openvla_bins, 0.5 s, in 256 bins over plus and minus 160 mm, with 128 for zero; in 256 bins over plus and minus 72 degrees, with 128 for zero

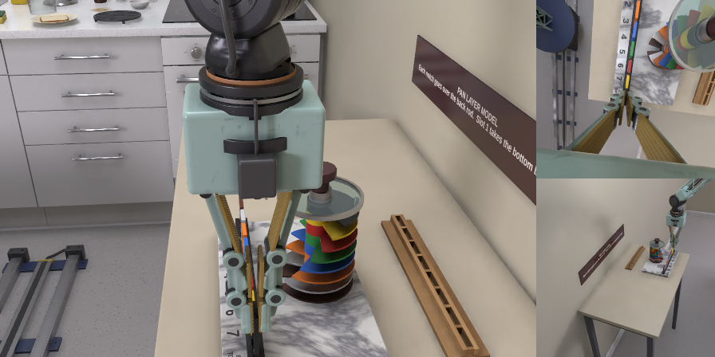R -14 138 598, 0 88 47, 100 -5 8, 4. Base. Camera 1377, 0 -88 -47

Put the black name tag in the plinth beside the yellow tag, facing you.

128 133 131 128 128 128 0 128 128 128
